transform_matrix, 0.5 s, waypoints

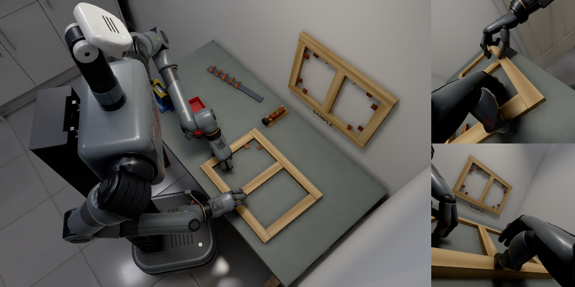R 346 -96 45, 61 29 -74, 77 -1 64, 24, tips 17 26 123, 25 67 124, 6 67 124, -13 40 67. L 307 76 17, -1 3 -100, -47 88 3, 64, tips 17 -5 124, 27 -84 125, 6 -86 125, -13 -40 67. Base. Camera 251 -516 1226, 4 49 -87, 99 -16 -5
right matrix: -0.172 0.772 0.612 0.346 0.958 -0.014 0.287 -0.096 0.230 0.635 -0.737 0.045; gripper: 0.024; thumb: 0.017 0.026 0.123; index: 0.025 0.067 0.124; middle: 0.006 0.067 0.124; ring: -0.013 0.040 0.067
left matrix: -0.883 -0.470 -0.007 0.307 -0.470 0.882 0.027 0.076 -0.007 0.027 -1.000 0.017; gripper: 0.064; thumb: 0.017 -0.005 0.124; index: 0.027 -0.084 0.125; middle: 0.006 -0.086 0.125; ring: -0.013 -0.040 0.067
base: 0.000 0.000 0.000

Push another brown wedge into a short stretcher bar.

right matrix: -0.168 0.775 0.609 0.346 0.958 -0.017 0.286 -0.096 0.232 0.632 -0.740 0.039; gripper: 0.036; thumb: 0.015 0.014 0.124; index: 0.025 0.068 0.124; middle: 0.006 0.068 0.124
left matrix: -0.882 -0.470 -0.017 0.308 -0.471 0.882 0.028 0.084 0.002 0.033 -0.999 0.017; gripper: 0.009; thumb: 0.019 -0.045 0.117; index: 0.026 -0.067 0.123; middle: 0.006 -0.069 0.121; ring: -0.013 -0.040 0.062
